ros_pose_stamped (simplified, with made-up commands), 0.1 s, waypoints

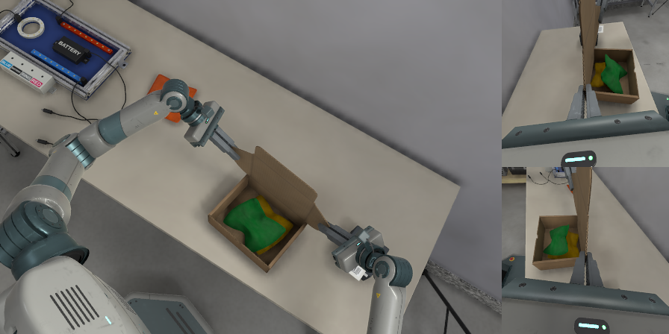R 653 -96 1011, 8 73 -68, 99 -11 -1, 5. L 607 231 1011, 29 -67 -68, -92 -40 0, 6. Base. Camera 198 -164 2209, 32 26 -91, 75 -66 8
right_pose: {position: {x: 0.6533, y: -0.0959, z: 1.0107}, orientation: {x: -0.684, y: -0.609, z: -0.297, w: 0.270}}
right_gripper: {position: 0.0049}
left_pose: {position: {x: 0.6069, y: 0.2311, z: 1.0109}, orientation: {x: 0.767, y: -0.502, z: 0.333, w: 0.220}}
left_gripper: {position: 0.0058}
base: {forward: 0.0000, left: 0.0000, turn_left: 0.000}

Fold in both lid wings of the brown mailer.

right_pose: {position: {x: 0.6342, y: -0.0886, z: 1.0122}, orientation: {x: -0.788, y: -0.488, z: -0.317, w: 0.201}}
right_gripper: {position: 0.0070}
left_pose: {position: {x: 0.5915, y: 0.2198, z: 1.0124}, orientation: {x: 0.850, y: -0.373, z: 0.340, w: 0.151}}
left_gripper: {position: 0.0078}
base: {forward: 0.0000, left: 0.0004, turn_left: 0.000}
